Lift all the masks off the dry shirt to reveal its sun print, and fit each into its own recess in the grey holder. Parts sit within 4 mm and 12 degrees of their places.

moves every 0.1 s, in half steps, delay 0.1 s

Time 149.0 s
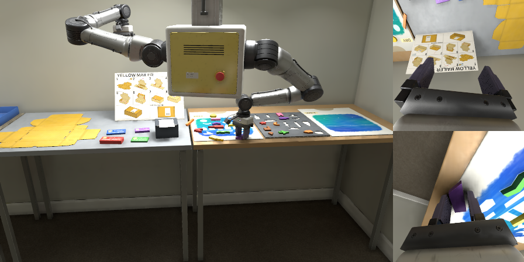C522 R557653614500600500431500573035e637591615 L399548681500600500401500517094e365522610

hold
hold
hold
hold
R500484500500500500504
R501468502500498500500
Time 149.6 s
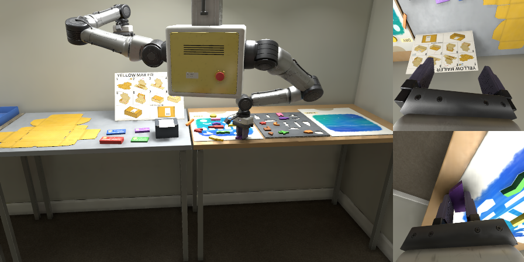C522 R557652613500600500431500573026e637590615 L399548681500600500401500517094e365522610

R507460508500490500500e509472515
R511462514500480500500e511462519
R519468524500470500500
R523476530500464500500
R528486535500462500500
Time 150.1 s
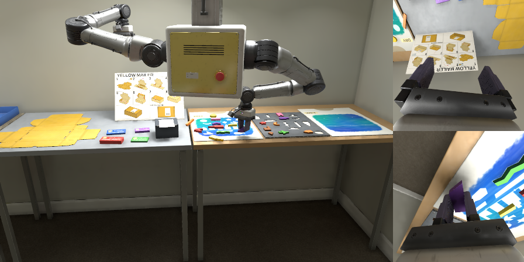C522 R560644618500600501418500558025e640581618 L399548681500600500401500517094e365522610

R529492536500462500500
R530498538499462498500
R528500539500460500500
R528500539500460500500e514460503
R530500538500460500500
